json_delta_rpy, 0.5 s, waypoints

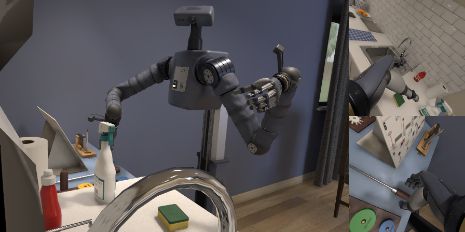R 430 -117 100, -1 31 -95, 8 -95 -31, 51, tips 15 14 124, 21 80 125, 4 80 125, -12 81 122, -27 82 109. L 220 545 469, 87 -37 -34, -38 -92 4, 96, tips 15 12 123, 21 -106 124, 4 -106 125, -13 -107 122, -28 -104 102. Base. Camera 788 1162 535, -48 -86 -17, -88 48 7

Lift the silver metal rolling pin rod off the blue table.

{"right": {"position": {"x": -0.2, "y": -5.3, "z": -26.4}, "rotation": {"roll": -1.2, "pitch": 1.9, "yaw": -2.2}, "thumb": {"thumb_x": 0.1, "thumb_y": -0.3, "thumb_z": 0.0}, "index": {"index_x": 0.0, "index_y": 0.7, "index_z": 0.2}, "middle": {"middle_x": 0.0, "middle_y": 0.2, "middle_z": 0.0}}, "left": {"position": {"x": -0.1, "y": 0.1, "z": 0.0}}}
